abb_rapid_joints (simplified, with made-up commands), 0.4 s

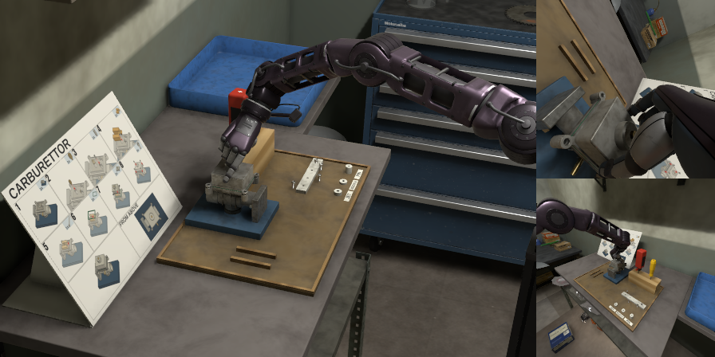R joints 42 110 -129 46 43 61 43, 52 -739 1033, 3 -35 -94, 100 9 0, 44, tips 13 2 105, 13 80 107, 6 37 53, -8 35 47, -18 35 43. Torso joints 752. Base. Camera 1495 -35 2002, -78 -34 -53, -40 91 1
MoveAbsJ [42.1,110.4,-129.4,45.8,42.9,61.3,42.8], v10, fine, tool0;
g_MoveTo 43.9;
Set_thumb [12.6,2.1,104.7];
Set_index [12.7,79.8,106.6];
Set_middle [5.6,37.4,53.0];
Set_ring [-8.4,34.9,47.3];
Set_little [-18.4,35.1,42.5];
Set_torso [751.7];
Set_base [0.0,0.0,0.0];

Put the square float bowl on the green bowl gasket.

MoveAbsJ [40.8,111.2,-127.9,46.2,42.4,61.5,43.2], v20, fine, tool0;
g_MoveTo 53.9;
Set_thumb [12.6,-7.1,104.7];
Set_index [12.7,86.4,105.1];
Set_middle [5.6,36.4,57.5];
Set_ring [-8.4,34.4,50.8];
Set_little [-18.3,33.6,45.0];
Set_base [0.0,-0.1,0.0];
